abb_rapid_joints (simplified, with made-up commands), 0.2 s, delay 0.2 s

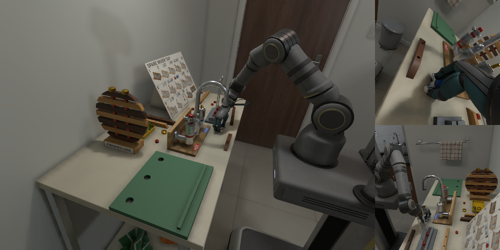R joints 13 44 -31 103 64 69 -144, 415 -157 14, 0 -1 -100, 44 90 -1, 17, tips 13 21 105, 20 50 106, 5 51 105. Torso joints 574. Base. Camera 303 693 493, 27 -83 -49, -94 -34 6
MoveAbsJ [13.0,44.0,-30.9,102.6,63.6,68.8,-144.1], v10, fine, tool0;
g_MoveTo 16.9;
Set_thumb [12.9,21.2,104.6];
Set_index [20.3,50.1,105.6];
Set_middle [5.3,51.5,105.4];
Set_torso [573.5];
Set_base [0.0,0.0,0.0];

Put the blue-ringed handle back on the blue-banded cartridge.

MoveAbsJ [11.9,40.2,-32.4,103.1,61.2,70.5,-141.3], v80, fine, tool0;
g_MoveTo 0.6;
Set_thumb [15.1,47.5,95.3];
Set_index [18.2,38.2,100.4];
Set_middle [4.1,39.0,99.1];
Set_base [0.1,-0.1,0.0];
